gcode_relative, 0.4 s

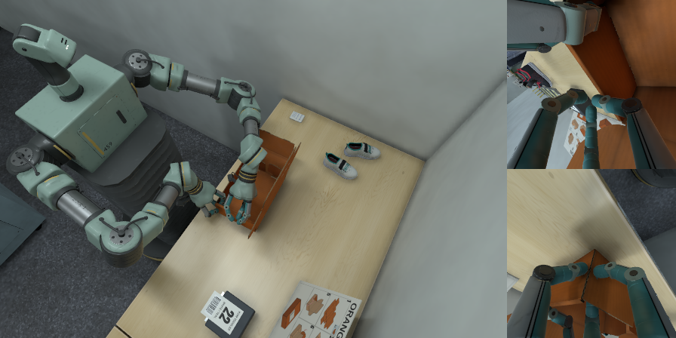R 440 33 51, 37 10 -92, -32 95 -2, 8, tips 0 -15 142, 8 7 140, -8 6 141. L 542 21 106, 13 -69 -71, -1 72 -70, 11, tips 0 9 143, 14 -8 147, -13 -8 147. Base. Camera 803 -212 1111, -28 38 -88, 85 53 -4

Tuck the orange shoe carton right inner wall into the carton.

T1 G91 G1 X-0.2 Y1.3 Z3.2 A0.1 B0.2 C0.1 S11.4
T1 M100 (index) -1.1 -0.4 -1.3
T1 M100 (middle) 0.8 -0.1 -0.9
T2 G91 G1 X0.0 Y0.0 Z0.0 A0.0 B0.0 C0.0 S40.0
